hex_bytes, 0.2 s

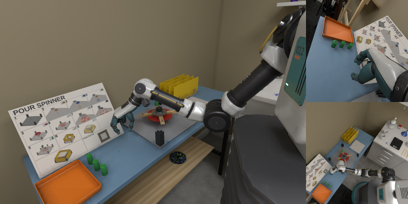R -158 460 670, -7 100 -1, -97 -7 -24, 35, tips 14 22 124, 23 72 125, 7 72 126, -10 40 66, -22 40 59. Base. Camera 573, -2 44 90, 100 5 0

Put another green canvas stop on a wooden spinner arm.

9A795E85A85181E650A35800800800800800800800800800800800800800800800800800800
